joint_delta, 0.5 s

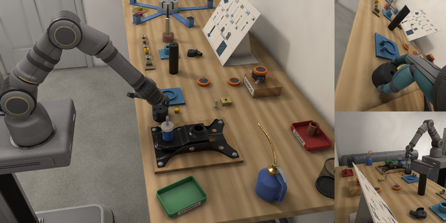R joints -7 36 -3 108 75 28 -111, 509 121 31, 0 1 -100, 64 77 1, 58, tips 13 5 104, 20 75 105, 5 76 105. Torso joints 571. Base. Camera 396 -820 817, 11 76 -64, 99 -15 -1

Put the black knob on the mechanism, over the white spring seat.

R467434471521447495608484t501518499i499489500m500490499 B500500500
